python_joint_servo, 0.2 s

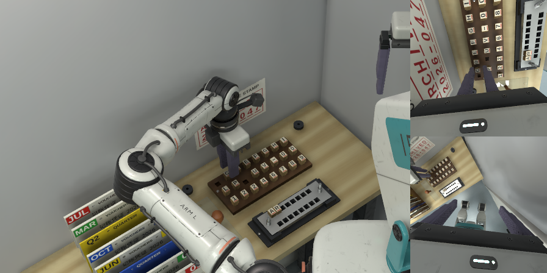R joints 145 0 -119 52 149 -107 46, 440 -31 1188, 0 0 -100, 0 -100 0, 128. L joints 110 54 -119 88 103 -78 -21, 503 352 835, 0 -1 -100, -77 -63 1, 26. Torso joints 270. Camera -490 200 2149, 63 13 -76, 10 -99 -9
right.servo_j([2.537, 0.008, -2.082, 0.910, 2.592, -1.864, 0.796])
right.gripper.move(0.128)
left.servo_j([1.919, 0.944, -2.077, 1.534, 1.796, -1.361, -0.370])
left.gripper.move(0.026)
torso.move(0.270)

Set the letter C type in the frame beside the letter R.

right.servo_j([2.536, 0.008, -2.082, 0.909, 2.592, -1.864, 0.796])
left.servo_j([1.885, 0.937, -2.083, 1.522, 1.775, -1.328, -0.372])
